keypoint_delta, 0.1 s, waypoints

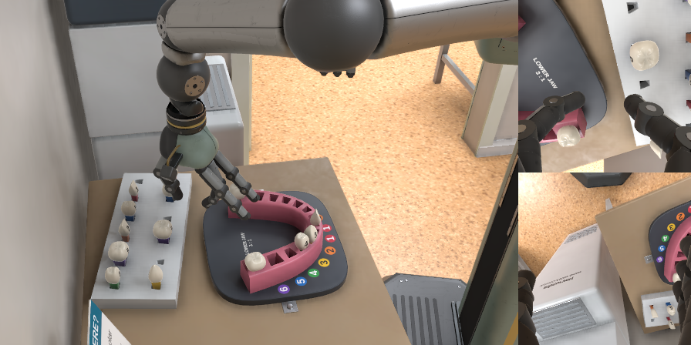R 153 520 1007, 0 100 0, -12 0 -99, 126, tips 0 -75 145, 23 74 147, 0 74 147, -23 74 147. L -102 676 769, 0 100 1, -94 0 33, 35, tips 0 27 145, 23 -103 129, 0 -26 146, -23 -102 129. Camera 790, 1 63 78, 100 -2 0

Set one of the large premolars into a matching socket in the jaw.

R500499500500501500500500500 L422506524493501488507501511t500500500i500500500m500500500r500500501
